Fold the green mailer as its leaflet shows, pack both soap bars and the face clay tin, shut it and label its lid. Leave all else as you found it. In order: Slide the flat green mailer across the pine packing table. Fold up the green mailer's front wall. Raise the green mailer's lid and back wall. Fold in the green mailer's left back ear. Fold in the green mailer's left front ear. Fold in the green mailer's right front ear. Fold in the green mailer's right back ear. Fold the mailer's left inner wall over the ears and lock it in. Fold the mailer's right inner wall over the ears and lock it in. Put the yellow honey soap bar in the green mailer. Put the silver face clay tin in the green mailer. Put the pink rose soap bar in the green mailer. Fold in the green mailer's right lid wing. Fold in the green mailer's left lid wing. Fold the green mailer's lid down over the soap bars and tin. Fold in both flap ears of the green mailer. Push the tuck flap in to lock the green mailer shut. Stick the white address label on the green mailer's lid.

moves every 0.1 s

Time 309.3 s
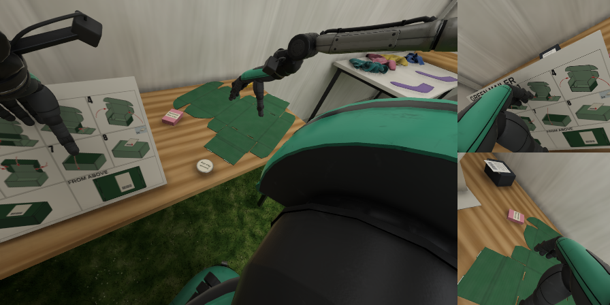C548 R524575370500600499424500566096t515488623i521606624m504606625r487607622l472604602e598500298 L431562309500600500575500434096t515512623i521394624m504394625r487393622l472396602e403528222 E451542

hold
B500499500
B499495498
B498490496
B497485494
B497481493
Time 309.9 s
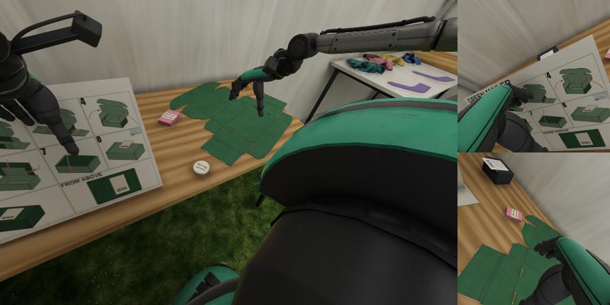C548 R524575370500600500424500566096t515488623i521606624m504606625r487607622l472604602e598500298 L431562310500600500575500434096t515512623i521394624m504394625r487393622l472396602e403528222 E451542

B496476491
B495471490
B493467488
B493464486
B492460484
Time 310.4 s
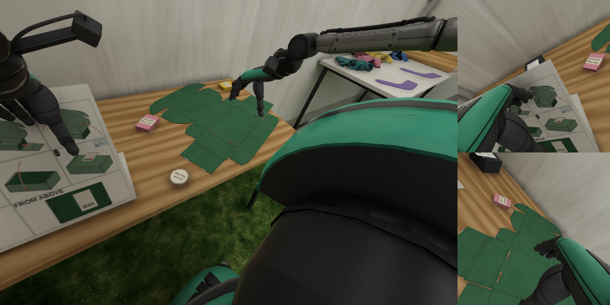C548 R524575370500600499424500566096t515488623i521606624m504606625r487607622l472604602e598500298 L431562309500600500575500433096t515512623i521394624m504394625r487393622l472396602e403528222 E451542

B492457484
B491454483
B491452482
B490449481
B489448480
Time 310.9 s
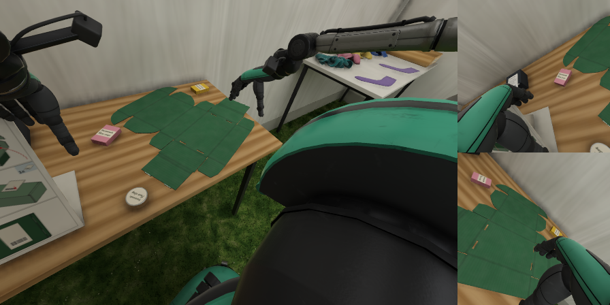C548 R524575370500600499425500566096t515488623i521606624m504606625r487607622l472604602e598500298 L431562309500600500575500433096t515512623i521394624m504394625r487393622l472396602e403528222 E451542

B489447480
B489446480
B490445480
R500500500 L500500500 B489446479
B490446479
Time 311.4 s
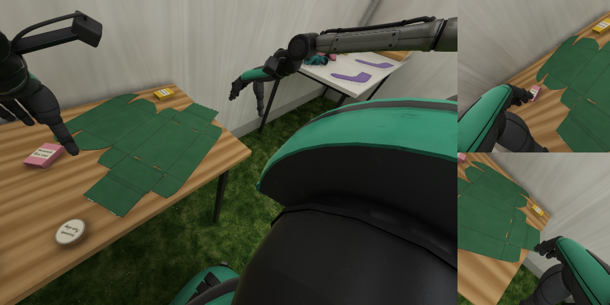C548 R524576370500600499425500566096t515488623i521606624m504606625r487607622l472604602e598500298 L431562309500600499575500433096t515512623i521394624m504394625r487393622l472396602e403528222 E451542

B490447480
B490449481
B490451482
B491453482
B492456483
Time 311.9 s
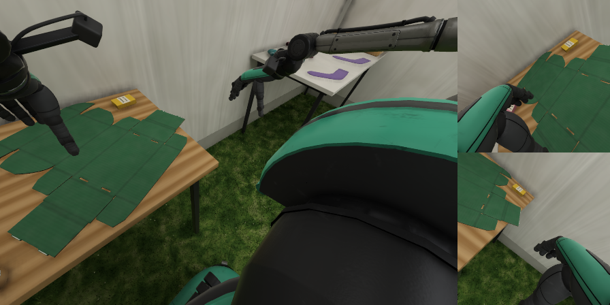C548 R524576370500600499425500566096t515488623i521606624m504606625r487607622l472604602e598500298 L431562309500600499575500433096t515512623i521394624m504394625r487393622l472396602e403528222 E451542

B492460484
B493463486
B493466488
B494470489
B495475490
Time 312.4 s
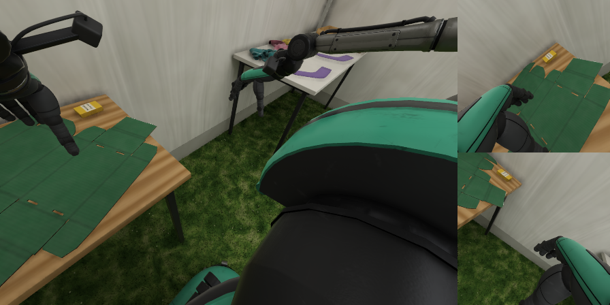C548 R524576370500600499425500566096t515488623i521606624m504606625r487607622l472604602e598500298 L431562309500600499575500433096t515512623i521394624m504394625r487393622l472396602e403528222 E451542

B497479492
B497484494
B498489496
B499494498
hold
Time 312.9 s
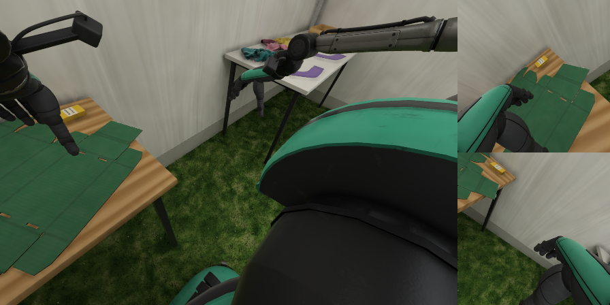C548 R524576370500600499425500566096t515488623i521606624m504606625r487607622l472604602e597500298 L431562309500600499575500433096t515512623i521394624m504394625r487393622l472396602e403528222 E451542

hold
hold
hold
hold
E501500
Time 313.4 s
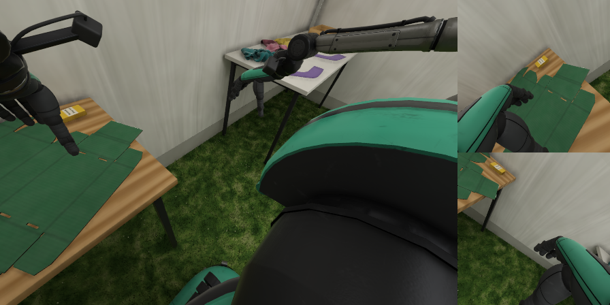C548 R524576370500600499424500566096t515488623i521606624m504606625r487607622l472604602e598500298 L431562309500600500575500433096t515512623i521394624m504394625r487393622l472396602e403528222 E451542

E515498
E543495
E578490
E609487
E627484
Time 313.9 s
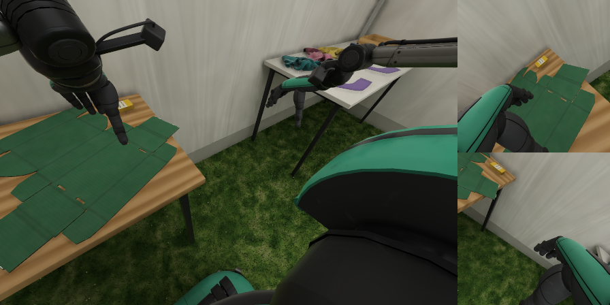C548 R559576359500600500444500583096t515488623i521606624m504606625r487607622l472604602e612500270 L454562324500600500555500417096t515512623i521394624m504394625r487393622l472396602e405528247 E466540

E628484
E612486
E582490
hold
hold
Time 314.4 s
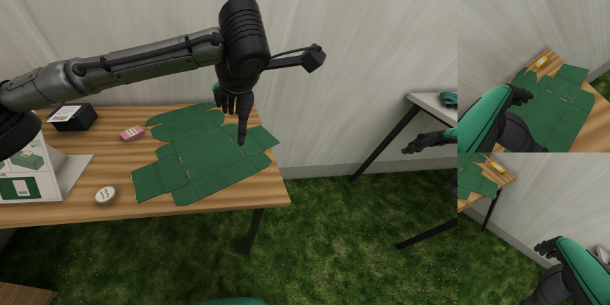C546 R618576310499600500494500600096t515488623i521606624m504606625r487607622l472604602e618501207 L509562334499600500505500400096t515512623i521394624m504394625r487393622l472396602e428529292 E497536

hold
hold
hold
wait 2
R492503512500499500500t500505501i500495501m500495500r500495500l500497502 L488506503499499500500t500495501i500505501m500505500r500505500l500503502
R483506524500498500500t500510501i500490501m500489500r500490500l500492504 L474514506499497500500t500490501i500510501m500511500r500511500l500508504
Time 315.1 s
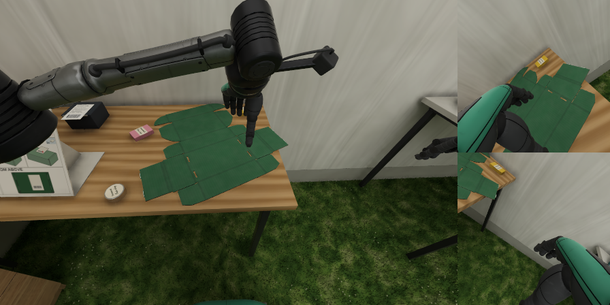C546 R618577309499600500496500600096t515489623i521604625m504605625r487605622l472604603e618501206 L510563334499600500503500400096t515511623i521396625m504395625r488395622l472396603e428530294 E498536

R475510536500497500500t500511501i500488501m500488500r500488500l500491504 L461521510498496500500t500489501i500512501m500512500r500512500l500509505
R471511543501497500500t500513500i500488500m500488500r500488500l501492504 L455524511498496499500t500487500i500512500m500512500r500512500l500508504
R469512546501497500500t500512500i500489500m500488500r500488500l501494503 L452525512498495499500t500488500i500511500m500512500r500512500l501507503e462512484
R469512545501497500500t500512500i500489500m500488500r500488500l500490502 L453525511498495500500t500488500i500511500m500512500r500512500l501509502e466510483
R474510537t500505500i500498500m500499500r500494500e512542536 L461521509498496500500t500495500i500502500m500501500r500506500l500508501e473508485
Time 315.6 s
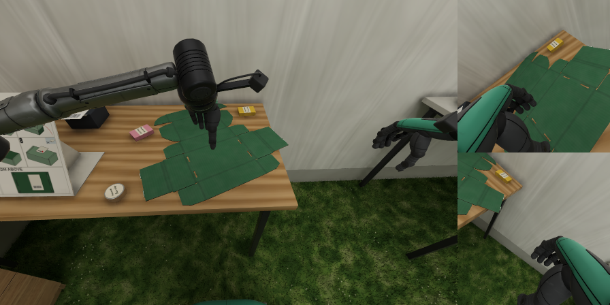C546 R604583330499600500490500599061t515509624i521584626m504585625r488585622l473590609e626513227 L488575339501600496511496401061t515491624i521416626m504415625r488415622l473410609e410536287 E498536

R479508530501498500500t501517499i500492500m500496500r500495500l500493500e509549527 L470516507498497500500t501483499i500508500m500504500r500505500l500507500
R483507525t500503500i500497500m500496500l500498500 L474513506499497500500t500497500i500503500m500504500l500502500
R484507526502499500500t500509499i500494499l500498500e496588527 L472515506499497500500t500491499i500506499r500502500l500502500
R479510533501498500500t499495500i500501500e483586537 L465519508498496500500t499505500i500499500
R471510541501497499500i500501500 L458522510498496500500i500499500
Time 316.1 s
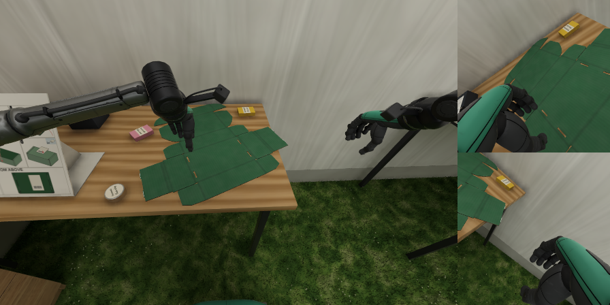C546 R594587346498600501487499599045t515519624i521578625m504580625r488580622l472582609e625550242 L472584343501600493517493402045t515481624i521422625m504420625r488420622l473417609e400540280 E498536

R466511545501496499500 L454525512498496499500
R465511546501496499500t500498500 L452526512498495499500
R466512546501496499500 L452525511498494500500
R467512545501496499500 L454524510498495500500e486503484
R468512545502496500500 L462520509499496500500
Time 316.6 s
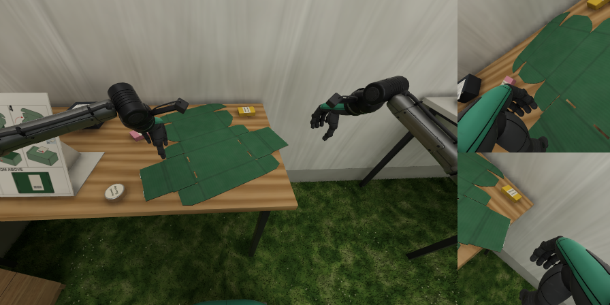C546 R578594369499600501481499598051t515514624i521580625m504580625r488580622l472582609e607566267 L448598349503599489525489404051t515486624i521420625m504420625r488420622l473418609e390543270 E498536

R468511546502496500500 L471514507499497500500
R469511546502497499500 L484509503
R469511546502497499500 L494503501
R471511544502497500500
R473510542502497500500
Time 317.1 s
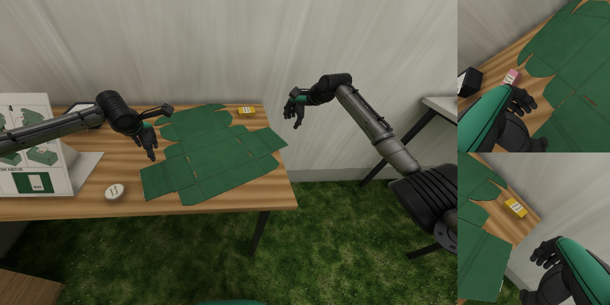C546 R561600393498600502475498597051t515514624i521580625m504580625r488580622l472582609e584563287 L439602351503599488528488405051t515486624i521420625m504420625r488420622l473418609e388544268 E498536

R479507533502497499500
R486504523
R492502518502499499500
R493502512
hold
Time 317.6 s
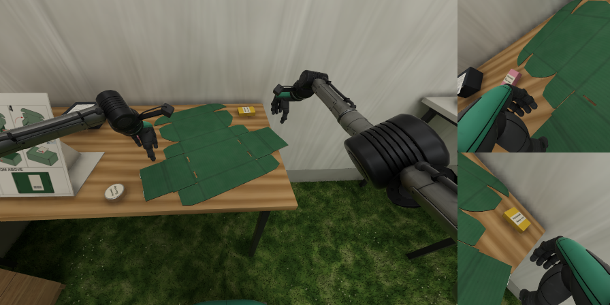C546 R553603405499600503472497596051t515514624i521580625m504580625r488580622l472582609e563548298 L440602351503599488528488405051t515486624i521420625m504420625r488420622l473418609e388544268 E498536

L500500500
R502499501
R501500500500500500500
R500499500
hold
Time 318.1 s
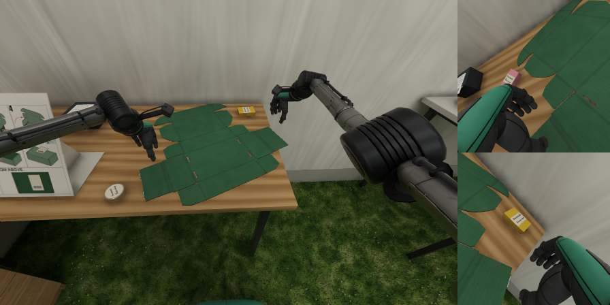C546 R552604406499600503472497596051t515514624i521580625m504580625r488580622l472582609e561546298 L440602351503599488528488405051t515486624i521420625m504420625r488420622l473418609e388544268 E498536

hold
hold
R485499496497502499500 L502513498
R468499489494504499500 L503526497500499500500
R456500483492505498500 L502532498
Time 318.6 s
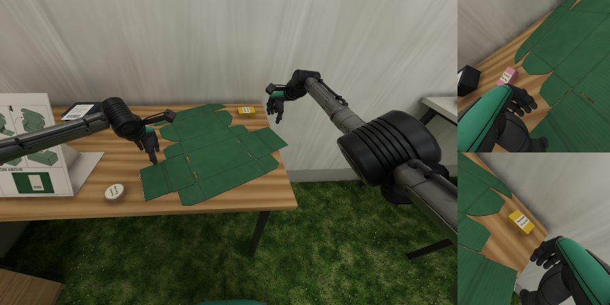C546 R546603404500600499474501597051t515514624i521580625m504580625r488580622l472582609e561549298 L440607350503599488528488405051t515486624i521420625m504420625r488420622l473418609e389546268 E498536

R455502481492506498500 L500527500
R461508484493505498500 L500516500
R471516488495503499500 L500506499
R485523494
R496526497499501500500
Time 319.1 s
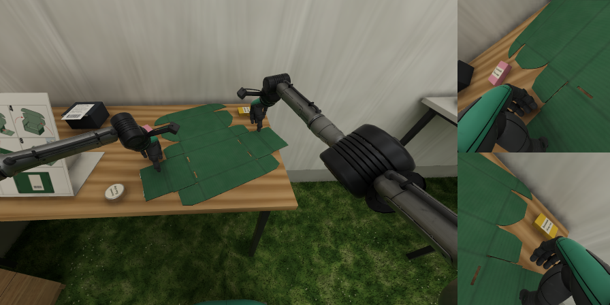C546 R529610396502599489481512598051t515514624i521580625m504580625r488580622l472582609e555554297 L440615350503599488529488405051t515486624i521420625m504420625r488420622l473418609e390549268 E498536

R500518499
hold
hold
hold
hold
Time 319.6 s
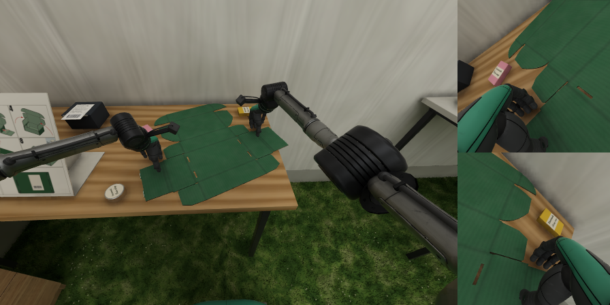C546 R529614396502599488482512598051t515514624i521580625m504580625r488580622l472582609e553554297 L440615350503599488529488405051t515486624i521420625m504420625r488420622l473418609e390549268 E498536

hold
R501500500 L500500500
R500501500 L500501500
R500502500 L500502500
L500502500
R500501500 L500502500
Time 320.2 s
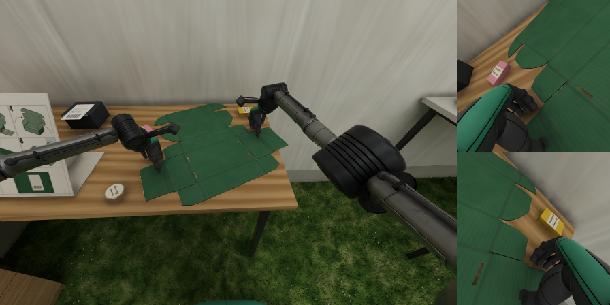C546 R529615396502599488482512598051t515514624i521580625m504580625r488580622l472582609e552554297 L440616350503599488529488405051t515486624i521420625m504420625r488420622l473418609e390549268 E498536

R500501500
R501502499 L500502499
hold
R501501500
hold
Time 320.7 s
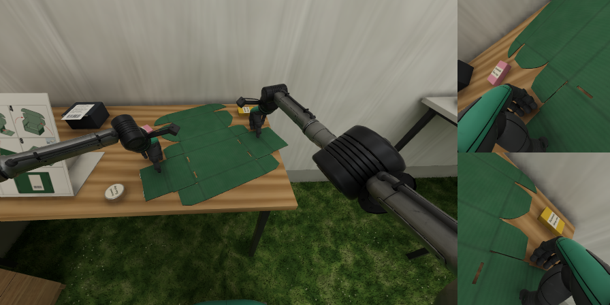C546 R529616396502599488482512598051t515514624i521580625m504580625r488580622l472582609e552554297 L440616351503599489529488405051t515486624i521420625m504420625r488420622l473418609e390550268 E498536

hold
hold
R500500500
R500501500
Li501499500
R499501500
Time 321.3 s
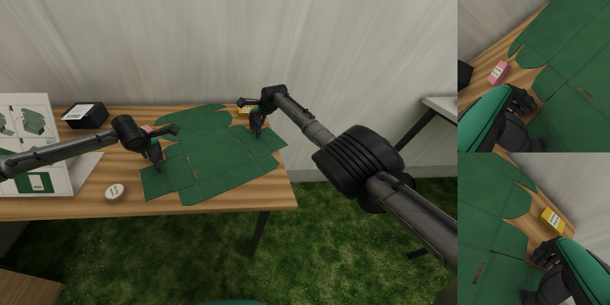C546 R529616396502599488482512598051t515514624i521580625m504580625r488580622l472582609e552554297 L440616350503599489529488405051t515486624i521420625m504420625r488420622l473418609e390550268 E498536

R499501500
R500501500
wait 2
R502501498 L502502497
R504501494 L503502493499501500500
R507501487 L505501489499502500500
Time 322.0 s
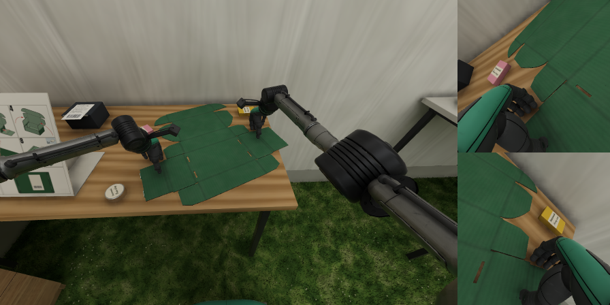C546 R530616395502599489482512598051t515514624i521580625m504580625r488580622l472582609e555557296 L441616349503599489528488405052t515486624i521418625m504420625r488420622l473418609e390550268 E498536

R510501481499502500500 L507502487499502500500i500502501
R512501475499503500500 L509502485499503500500
R512501472499504500500 L509502483499504500500i499504500
R512502472499504500500 L508502482499504500500
R513502472499504500500 L508502483499504500500i500504500
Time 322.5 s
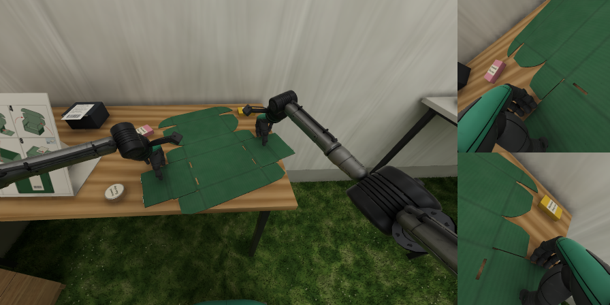C546 R535616383502599489487511598051t515514624i521580625m504580625r488580622l472582609e573570288 L445616342503599489523489403051t515486624i521419626m504420625r488420622l473418609e387550265 E498536

R513502472499503500500 L508502484499504500500i500503500
R513502471499503500500 L509502484498504500500
R513502471499504500500 L509502483498504500500
R514502472498504500500m500499500 L509502483499504500500i501502500
R513502472498504500500i500499500 L508502483499504500500
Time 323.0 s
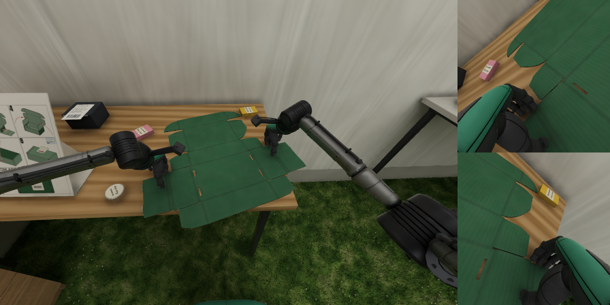C546 R542616369501599489493511599052t515514624i521580625m504580625r488580622l472582609e586577277 L449616334502599488517488402050t515486624i520421626m504420625r488420622l473418609e386550262 E498536

R513502472498504500500e523503482 L508502483499504500500
R513502472499504500500m500498500 L509502483499504500500
R514502472499503500500 L509502484499504500500
R512502475499503500500i500498500 L508502485499504500500i501501500
R510502479498503500500 L506502487499503500500e498497498
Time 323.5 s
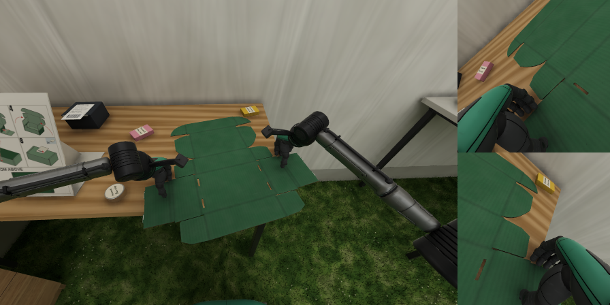C546 R548616355500599489500511599051t515514624i521580625m504579625r488580622l472582609e597579267 L453616326501599488510488401050t515486624i521421626m504420625r488420622l473418609e384550260 E498536

R506502487 L504502492
Li500501500
Rm500500499
hold
Rm500501500
R500501501 L500500500i499500500
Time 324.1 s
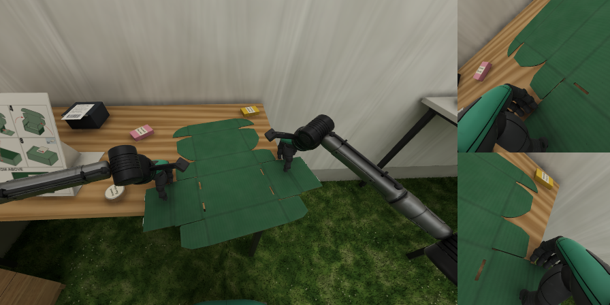C546 R550616351500599488501512599051t515514624i521580625m504579625r488580622l472582609e600578265 L454616324501599488509488401051t515486624i521421625m504420625r488420622l473418609e384549260 E498536

R499498503 L500498502
R499489503 L499489503
R499481502 L500481503
R500484501i500501500 L500484501
hold
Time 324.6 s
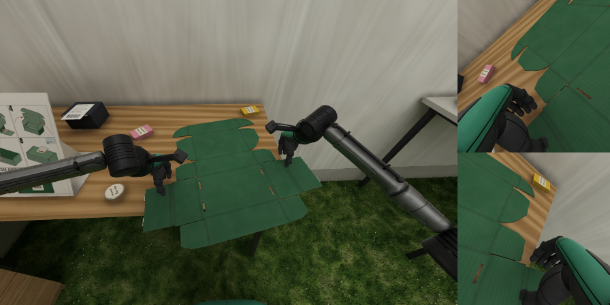C546 R550611352500599487501513599050t515514624i521579625m504580625r488580622l472582609e599577267 L453610325501599488509488401050t515486624i521421625m504420625r488420622l473418609e384547260 E498536

R500499500
hold
R500499500 L500499500
R500494500e498498499 L500494500e500501497
R500486500501500500500e495493497 L500487500e502501493
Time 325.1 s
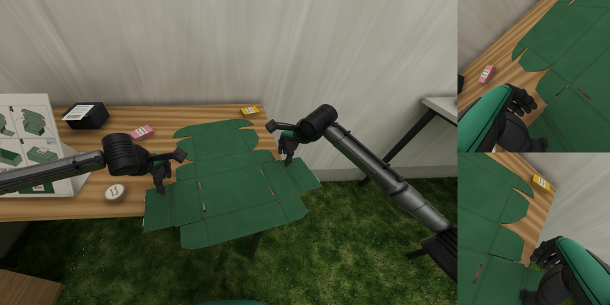C546 R549610353500599487501513599051t515514624i521579625m504580625r488580622l472582609e599578267 L453610326501599488509487401050t515486624i521421625m504420625r488420622l473418609e383549260 E498536

R500479500e492486495 L500480499e503496491
R500474499e491481495 L500474499501500500500e504492491
R500472499e491480496 L500472499e504490491
R500474499e493480497 L500475500e504489493
R499479500e494481497 L500479500e504488494
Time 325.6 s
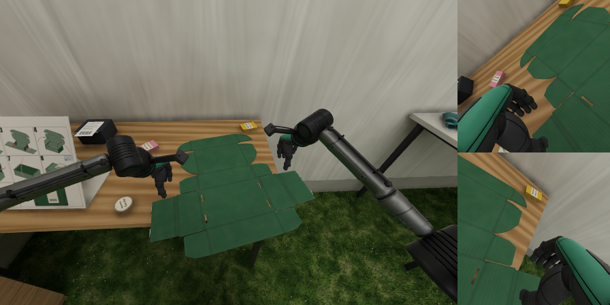C543 R549609358500599488501512599051t515514624i521579625m504580625r488580622l472582609e594582271 L453610331501599488509488401050t515486624i521421625m504420625r488420622l473418609e385558261 E498536

R500481500e494481496 L500481500e504488494
R500481500e494480496 L500481500e504487494
R500480500e494480496 L500480500e505487495
R500481499e494481497 L500480499e505489495
R500481499e493482497 L500481499499500500500e505491494
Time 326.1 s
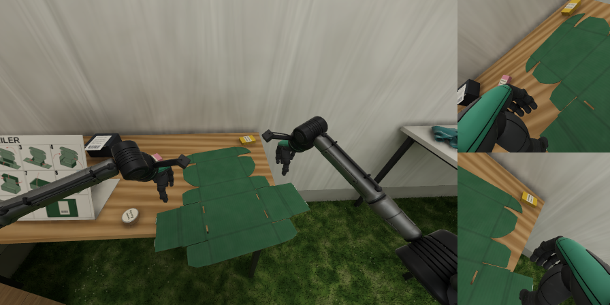C540 R549612363500599488501512599051t515514624i521579625m504580625r488580622l472582609e591584274 L453612336501599488509488401050t515486624i521421625m504420625r488420622l473418609e387564263 E498536

R500484500e493483496 L500484500e506493494
R500489500e492484496 L500488500e507494493
R500496500499500500500e493493497 L500496500e506502494
R500500500 Le503505497
hold
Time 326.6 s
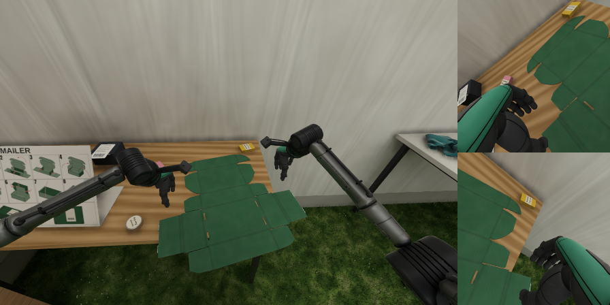C539 R549616365500599487501513599051t515514624i521579625m504580625r488580622l472582609e588586275 L453616338501599487509487401050t515486624i521421625m504420625r488420622l473418609e390570262 E498536

hold
hold
R497503488504497501500 L505501500501505500500t500497500i500503500m500503500r500503500l500503500
R493509475507494502500 L511505501501509500500t500495500i500505500m500505500r500505500l500505500
R490515463510491503500 L516509502501513499500m500505500r500505500l500505500
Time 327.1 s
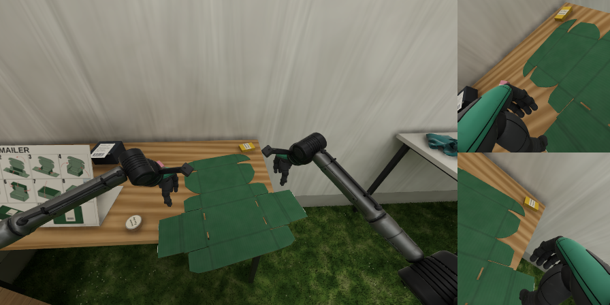C539 R548617360499600492497508600051t515514624i521579625m504580625r488580622l472582609e591588269 L455616338501599488502488401046t515484624i520423625m504423625r488422622l473421609e391571262 E498536

R489518457512490503500 L519511504502516499500m500501500
R487520454512489503500 L521512504502517499500t501487498i500507499m500503499
R486520453512488504500 L521513504502517499500t500499500i500501500m500501500r500501500
R487520453513488504500 L520513504503517499500t501492499i500504500m500504500
R487521453513488504500 L521512504503518499500t500505501i501497500m500500501
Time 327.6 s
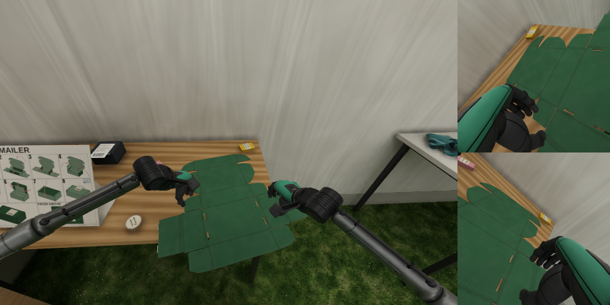C539 R540628335492598517476482595051t515514624i521579625m504580625r488580622l472582609e604591242 L466624341499600492469492405031t515475624i521429625m504428625r488426622l473423609e394574265 E498536

R486521453512488504500 L521512504502518499500m500499500
R487521453512489504500 L520512505502517499500i500497500
R487522452513488504500 L520513505503517499500
R487521453512488503500 L521513504503517498500
R488518459510490503500 L521512504502517498500
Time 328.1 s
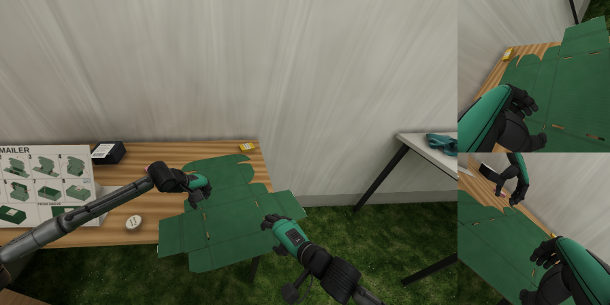C539 R533638312480591536459459582051t515514624i521579625m504580625r488580622l472582609e607587215 L478631343499600496441496420039t515480624i521426625m504426625r488426622l473423609e400576269 E498536

R490515468508492503500 L520512504502517499500
R494510480505495502500 L520513505502518499500
R498505491503498501500 L519513505502517499500
R500502498 L517510504502514499500
L513508502502511499500
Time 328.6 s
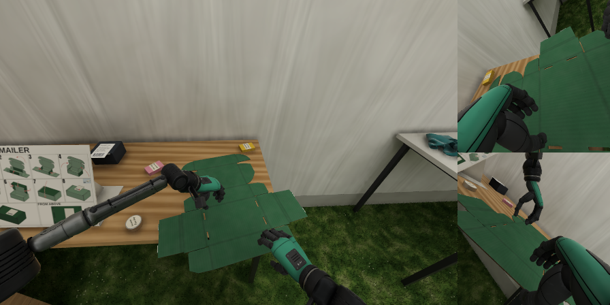C539 R531642305476588541455452576051t515514624i521579625m504580625r488580622l472582609e603586204 L488637345500600500420500440039t515480624i521426625m504426625r488426622l473423609e407578274 E498536

L508504501501507499500
hold
L500499500500500500500
hold
R498501500 L500502500
R491507502500501500500 L502511499
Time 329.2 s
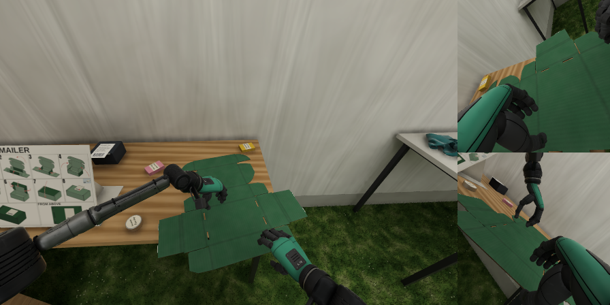C539 R530642305476588541456452576051t515514624i521579625m504580625r488580622l472582609e603586204 L489638346500600500418500443039t515480624i521426625m504426625r488426622l473423609e409579275 E498536

R484515505500502500500 L504521497
R485523507 L505528497e508507499
R490526507 L504527498
R496518505 L503517499
R499507502
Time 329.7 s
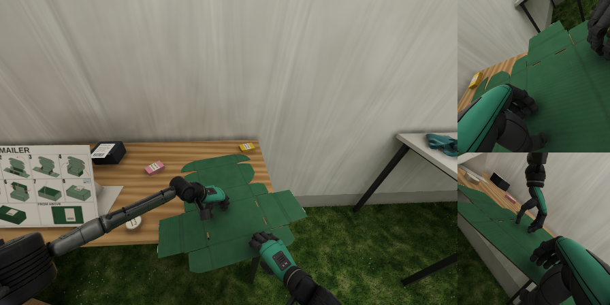C539 R525652308477588541457452577051t515514624i521579625m504580625r488580622l472582609e594594205 L491650344500600500418500443039t515480624i521426625m504426625r488426622l473423609e412582274 E498536

hold
hold
L500500500
L500503500
L500505500
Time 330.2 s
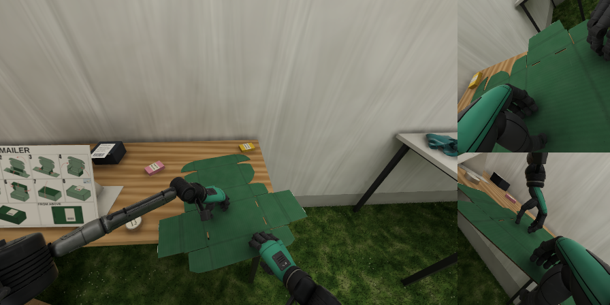C539 R525653308477588541457452577051t515514624i521579625m504580625r488580622l472582609e594594206 L491650345500600500418500443040t515481624i521426625m504426625r488426622l473423609e412582274 E498536

L500508499
L500510499
L499511499t500499500
L498512499t500498500
Lt500497500
Lt500496500i500501500
Lt501491499i500503500m500502500
Lt501487498i500505499
